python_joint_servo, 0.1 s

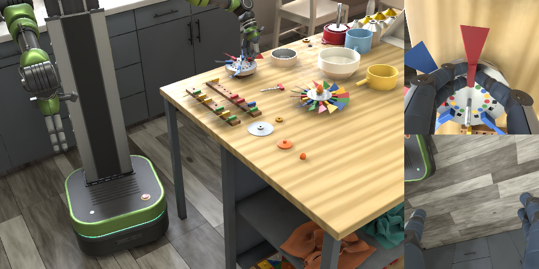R joints -4 55 20 3 -115 5, 659 -171 1046, 0 0 -100, 100 0 0, 126, tips 0 -75 146, 12 74 147, -12 74 147. L joints 94 26 43 41 -69 82, 106 734 870, -4 -1 -100, 98 20 -4, 7, tips 0 12 145, 12 -13 147, -12 -13 146. Torso joints 837. Base. Camera 1911 -129 1810, -78 26 -56, 35 93 -6
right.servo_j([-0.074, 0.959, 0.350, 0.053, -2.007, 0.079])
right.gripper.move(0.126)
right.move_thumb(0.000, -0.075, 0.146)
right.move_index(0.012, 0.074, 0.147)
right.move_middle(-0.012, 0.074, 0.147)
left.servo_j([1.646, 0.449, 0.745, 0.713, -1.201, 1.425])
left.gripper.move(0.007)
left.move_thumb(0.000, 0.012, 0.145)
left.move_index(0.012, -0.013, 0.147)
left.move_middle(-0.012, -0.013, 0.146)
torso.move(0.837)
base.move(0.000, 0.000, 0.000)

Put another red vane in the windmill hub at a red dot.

left.servo_j([1.646, 0.456, 0.726, 0.717, -1.191, 1.416])
left.gripper.move(0.000)
left.move_thumb(0.000, 0.003, 0.141)
left.move_index(0.012, -0.005, 0.144)
left.move_middle(-0.012, -0.006, 0.143)
